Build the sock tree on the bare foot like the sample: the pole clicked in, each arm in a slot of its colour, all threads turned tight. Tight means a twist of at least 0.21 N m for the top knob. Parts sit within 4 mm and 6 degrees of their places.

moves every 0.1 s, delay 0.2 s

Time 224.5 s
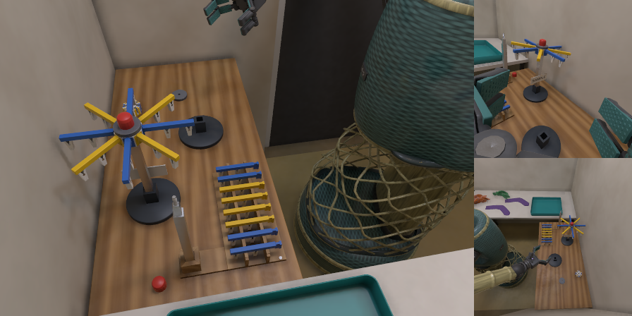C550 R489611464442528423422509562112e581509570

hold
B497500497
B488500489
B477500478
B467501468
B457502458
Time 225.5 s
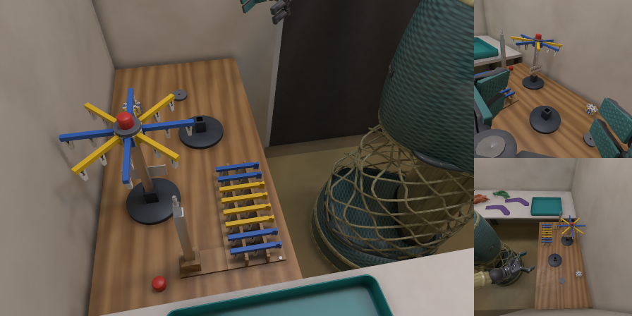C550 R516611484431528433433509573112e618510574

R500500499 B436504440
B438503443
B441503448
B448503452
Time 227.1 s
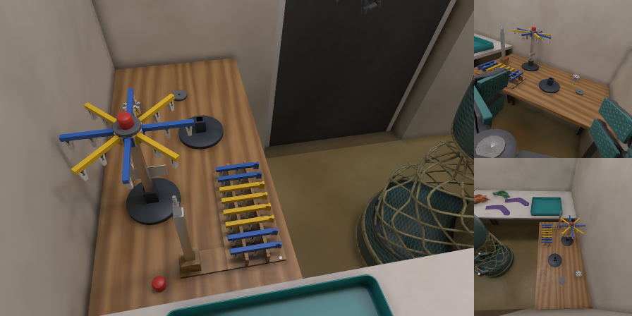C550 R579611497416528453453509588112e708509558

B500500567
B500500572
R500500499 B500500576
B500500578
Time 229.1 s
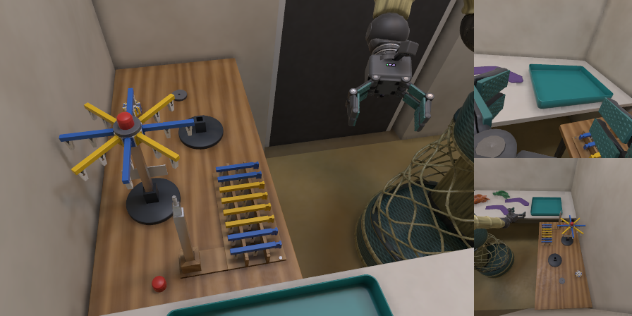C550 R572611366483528405402509520112e606509503

hold
hold
hold
R499502498501500499500
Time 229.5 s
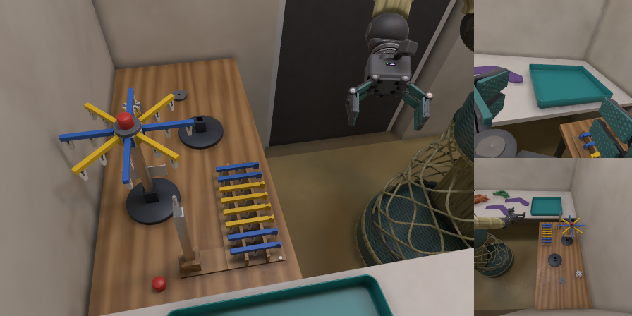C550 R572611367483528405402509520112e606509503

R496504495503499499500
R493507491504499498500
R490511488506499496500
R486514485508500496500
R482516483509500496500e486505482
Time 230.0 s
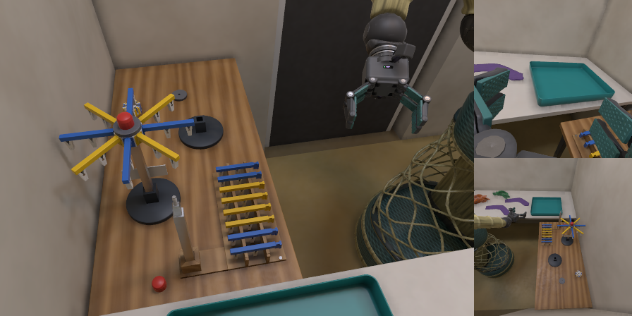C550 R571612365484530406402509519112e604510502

R479517481511501495500e483507481
R475519480512502495500e481509479
R471520479513504495500e480511476
R466520478513507496500
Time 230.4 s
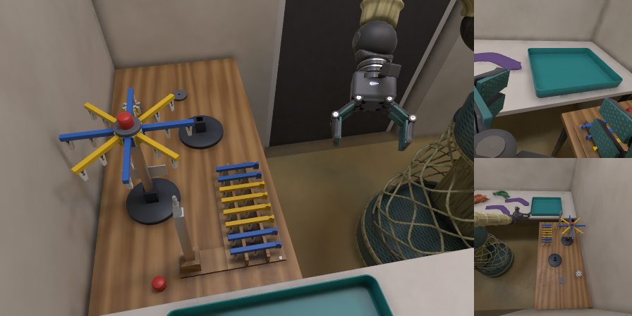C550 R564618358487543411403513520112e597513494

R461518478513509497500
R458517478513511498500e477518473
R454515479512514499500e479518469
R452512478511516500500e481517467
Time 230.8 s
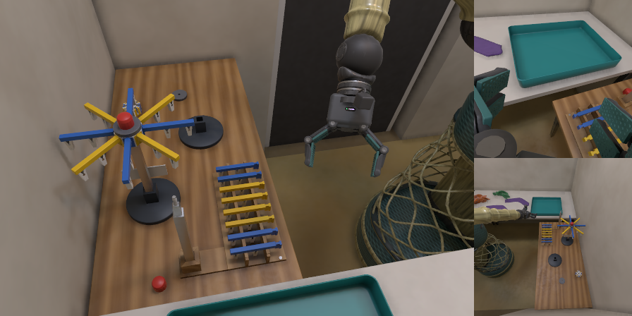C550 R548628347483562424407515533112e586520484

R451508479510518501500e482518466
R449505482508520502500e482520468
R449503484505521504500e483523470
R451501486503522505500e483524472
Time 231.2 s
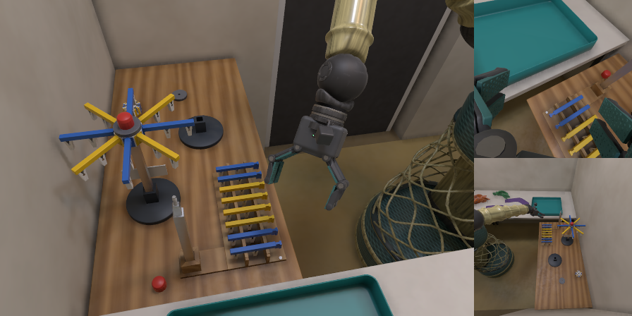C550 R530634339470573439415509552112e576531472

R454498489502522505500e484525474
R457496492501522505500e486524477
R462497495500521505500e488524478
R466496497499520506500e489522481
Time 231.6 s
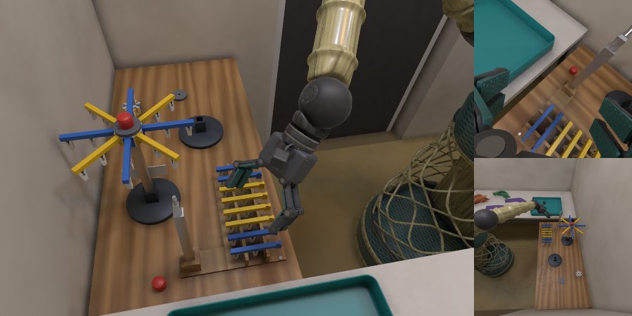C550 R505635332448575460439501580112e568542460

R471496498498518506500e491520484
R476496499498515505500e493517486
R481496501498512504500e495513489
R487497502498510504500e496510492
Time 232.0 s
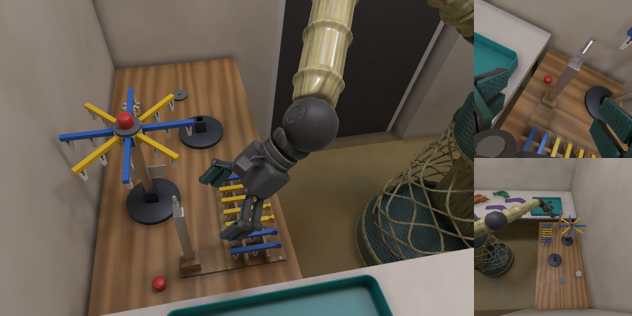C550 R489633330433571477466499594112e563552452

R492498501499507503500e497508494
R496499500
R499499500500501501500
R500499500
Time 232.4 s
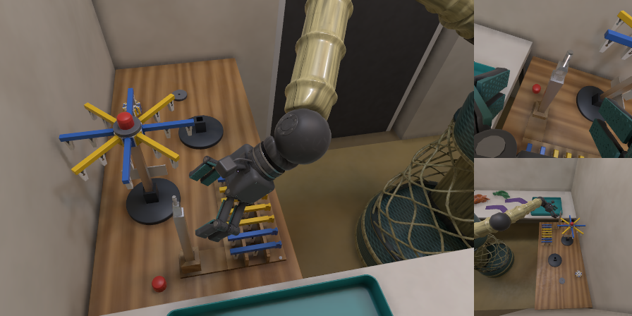C550 R483632330427567486481500598112e560557448

R500499499500500500500
R500500500
R500501500500500500477
R497503499
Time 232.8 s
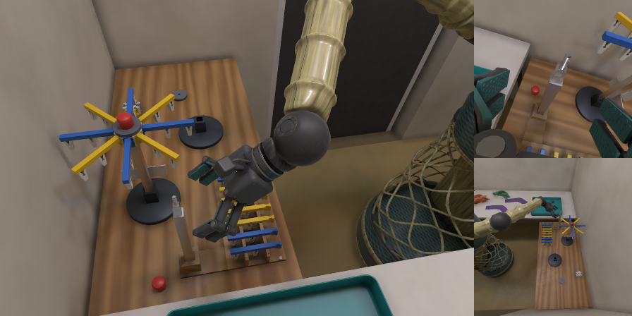C550 R482632330427567487482500598112e561557448

R493507498500500500460
R487512498500500500460
R484514498500500500466
R485515497
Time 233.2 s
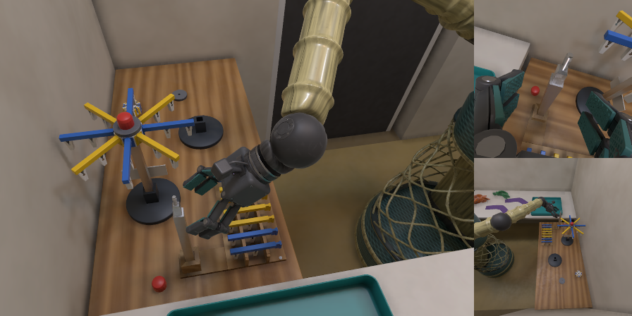C550 R480634330427567487482500598073e560559447

R486512497
R489510498
R493507499
R497503499
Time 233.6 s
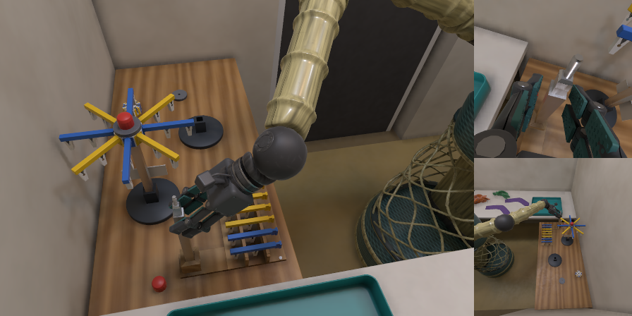C550 R474640329427567487482500598040e558565443

R499501499500499500460
hold
hold
hold
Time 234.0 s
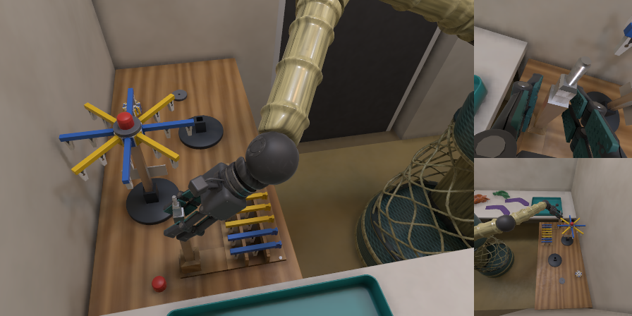C550 R471642328427567486482500598036e558566443

R501497500
R501486500
R500473500
R501465500
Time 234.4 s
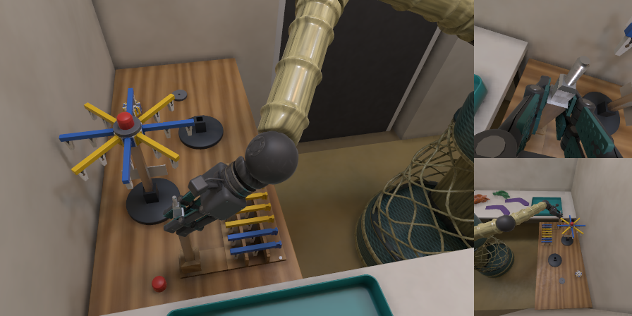C550 R471642328427567486481500598019e558566443

R502462502
R505461509
R510461519
R517467535500500499500
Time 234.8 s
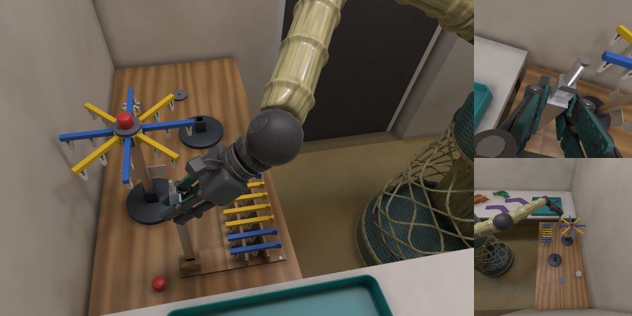C550 R472628329427567486481500598019e560560445

R521476547500500498500
R520486555500500497500
R517493558500500497500
R513498559501500497500
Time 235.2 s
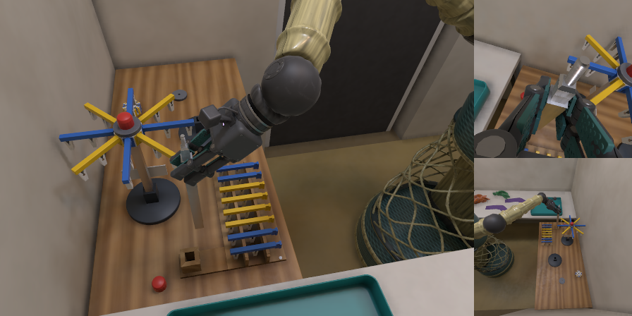C550 R478614343428568486481500598019e563550461

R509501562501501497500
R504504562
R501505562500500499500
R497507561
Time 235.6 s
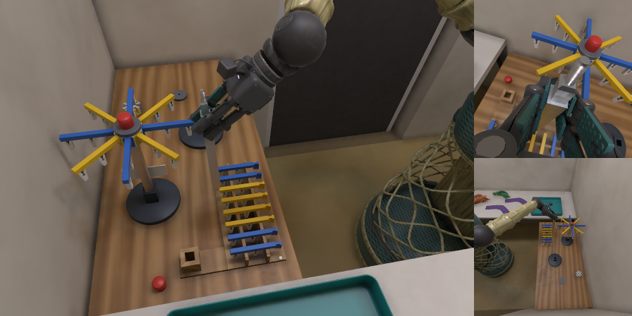C550 R484612369430570487481500598019e566546487

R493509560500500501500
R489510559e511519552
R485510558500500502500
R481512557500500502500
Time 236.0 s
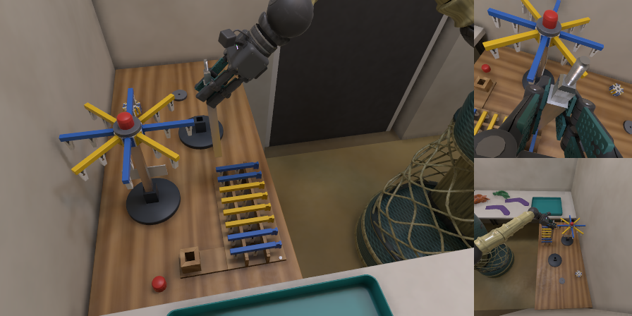C550 R482615396430570486481500598019e571550512

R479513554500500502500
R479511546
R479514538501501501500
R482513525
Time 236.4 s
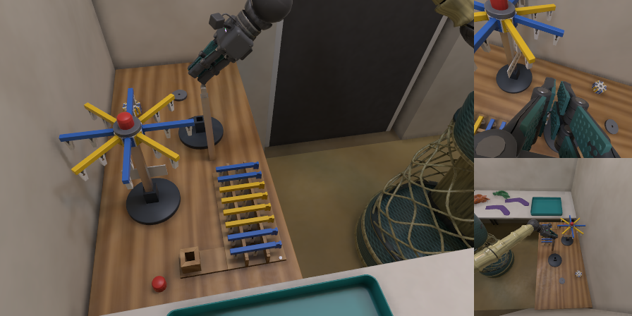C550 R474619421428567485481501598007e576559532

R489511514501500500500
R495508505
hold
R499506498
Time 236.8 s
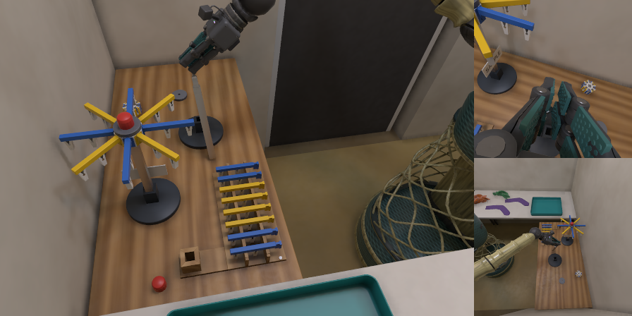C550 R468621433427567485481502598009e579564539

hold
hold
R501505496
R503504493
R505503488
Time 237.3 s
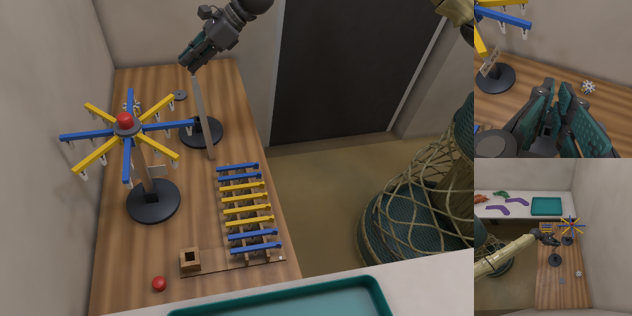C550 R467621434427567485481502598009e579564540

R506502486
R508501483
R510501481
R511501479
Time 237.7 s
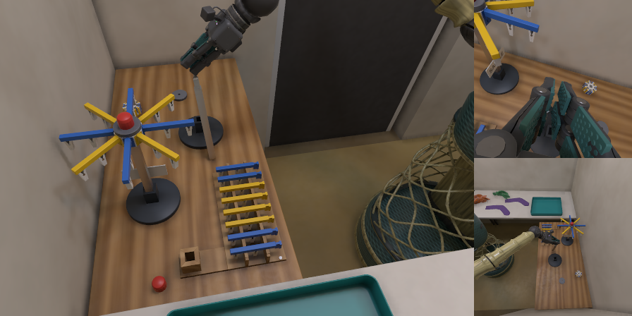C550 R469620430427566485481501598008e578563538

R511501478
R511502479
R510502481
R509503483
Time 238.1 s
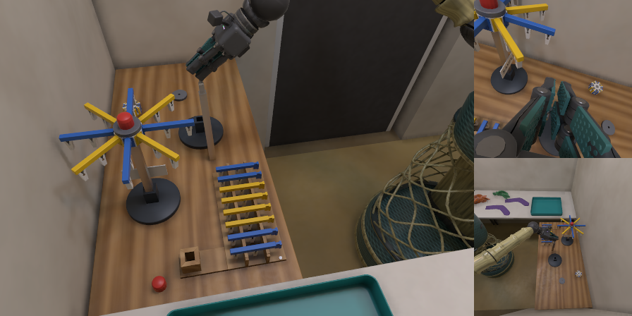C550 R474619422427566485481501598007e577560533

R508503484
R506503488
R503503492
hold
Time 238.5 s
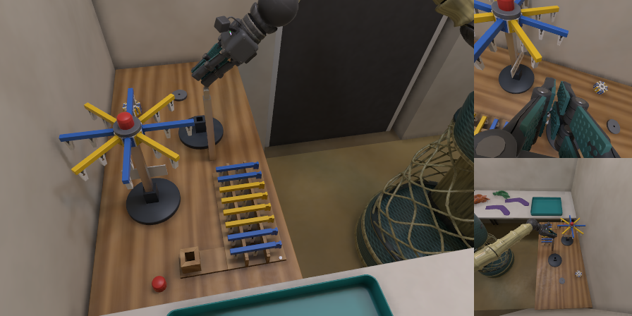C550 R478619415427567485481500598007e575557529

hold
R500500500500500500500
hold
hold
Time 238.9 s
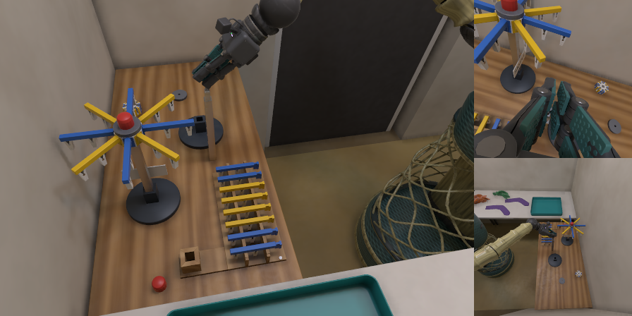C550 R478619414427567486481500598007e575556528

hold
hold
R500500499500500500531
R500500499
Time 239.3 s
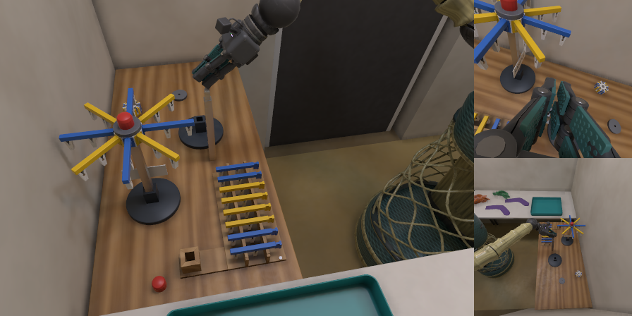C550 R478619415427567486481500598007e575556528

hold
hold
R501502499
R501508498
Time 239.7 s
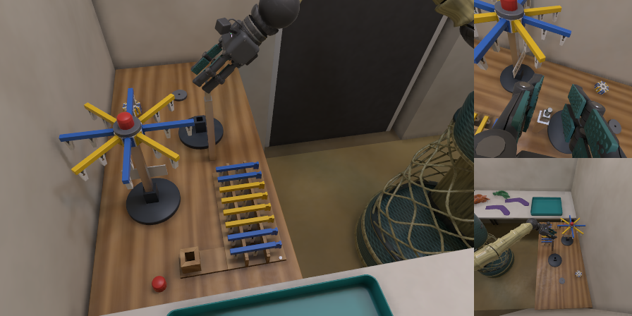C550 R478619414427567486481500598038e575556528

R501517498500500499500
R501526499
R501530499
R501531499
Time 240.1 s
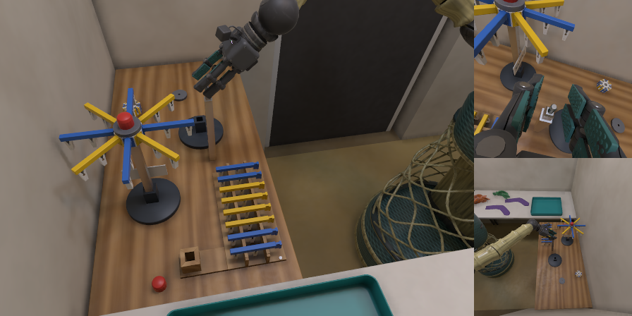C550 R479624414427567486481500598038e574558527

R501530499
R501527500
R501523500
R501517500
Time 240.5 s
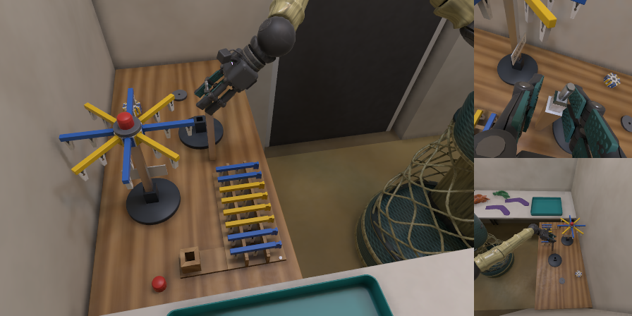C550 R479638414427567485481501598038e571562526

R501510500
R500504500
hold
hold
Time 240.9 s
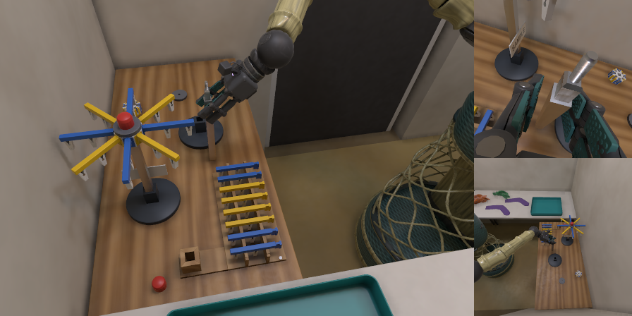C550 R479645414428567485481501598038e569566526

R501499499501500500462
hold
R500499499500500500500
hold
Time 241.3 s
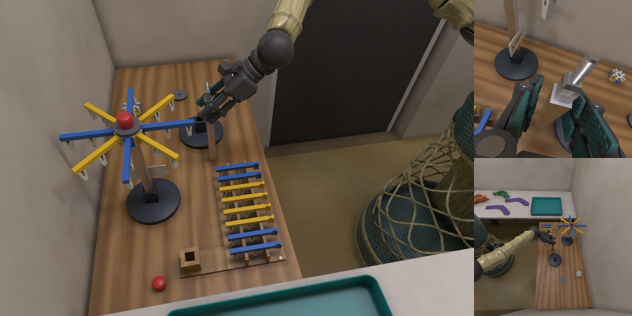C550 R479645414428567486481500598032e569565525

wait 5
R501499499
hold
hold
hold
R501488500
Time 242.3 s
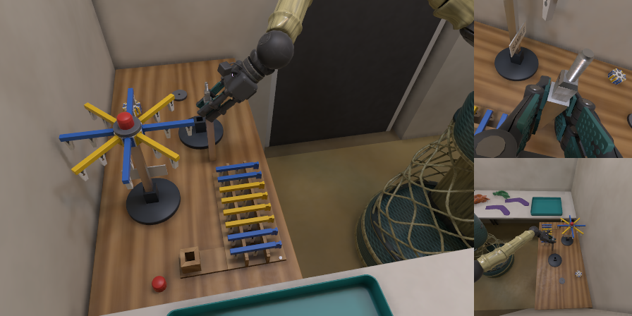C550 R479645414428568486481500598019e569565525

R500477501
R497469507
R492466514
R485468525
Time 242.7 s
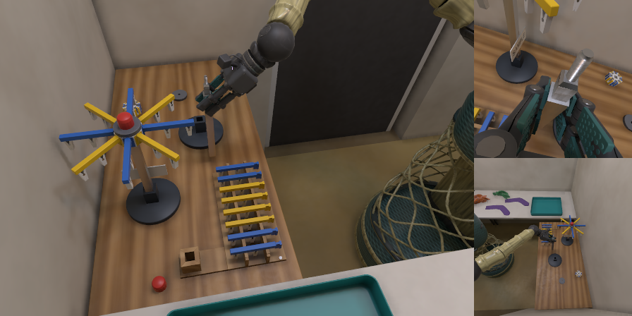C550 R479638414428567486481500598019e570563526

R481473532
R481481532
R484489527500500501500
R488497518
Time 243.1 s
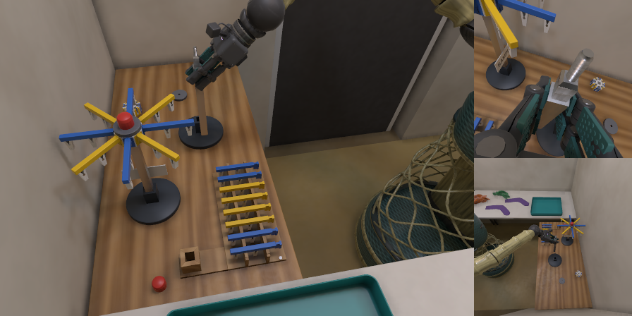C550 R471625426428568486481500598019e576561533

R493500510
R497500504
hold
hold
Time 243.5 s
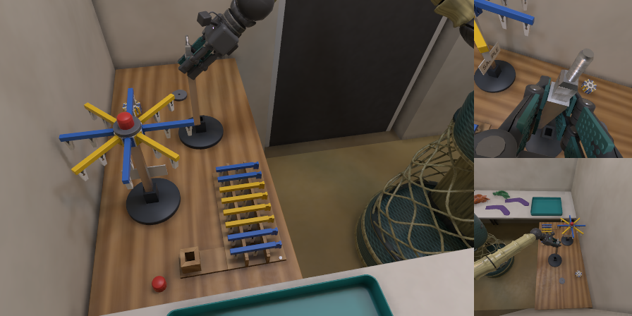C550 R467624433427567486481500598019e578563538

hold
R501501504
R502502510
R502502517
R502503521500501500500
